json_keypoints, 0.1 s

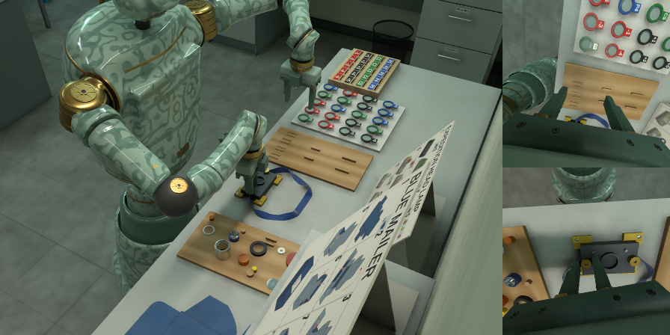R 390 -8 44, 0 0 -100, -16 99 0, 24. L 393 285 152, 0 0 -100, 100 -1 0, 68. Base. Camera 898 -881 1049, -37 63 -68, 87 49 -2
{"right": {"points": [389.9, -8.5, 163.9, 393.5, -29.7, 43.8, 386.5, 13.3, 43.9]}, "left": {"points": [393.3, 284.7, 272.2, 437.1, 284.0, 152.1, 349.3, 285.2, 152.2]}, "base": [0.0, 0.0, 0.000]}

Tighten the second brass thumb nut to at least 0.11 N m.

{"right": {"points": [389.9, -9.1, 163.4, 402.5, -26.5, 43.4, 377.1, 8.9, 43.5]}, "left": {"points": [393.2, 284.6, 272.1, 437.0, 283.9, 152.0, 349.2, 285.1, 152.1]}, "base": [0.1, 0.2, 0.000]}
